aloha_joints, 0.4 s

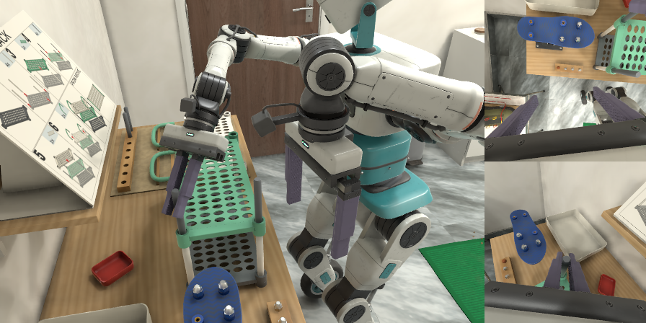R joints 108 -5 -100 60 -89 48 30, 629 191 276, 53 48 -70, 66 -75 0, 15. L joints 141 57 -118 83 -66 109 -157, 438 400 344, 0 0 -100, 0 -100 0, 128. Torso joints 336. Base. Camera 709 802 786, -29 -78 -56, -92 39 -5
[2.454, 1.000, -2.056, 1.444, -1.157, 1.906, -2.739, 1.00, 1.891, -0.094, -1.753, 1.049, -1.560, 0.829, 0.532, 0.11, 0.336, 0.000, 0.000, 0.000]

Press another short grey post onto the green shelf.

[2.455, 0.998, -2.055, 1.442, -1.156, 1.907, -2.740, 1.00, 1.894, -0.100, -1.749, 1.041, -1.551, 0.845, 0.521, 0.28, 0.336, 0.000, 0.000, 0.000]
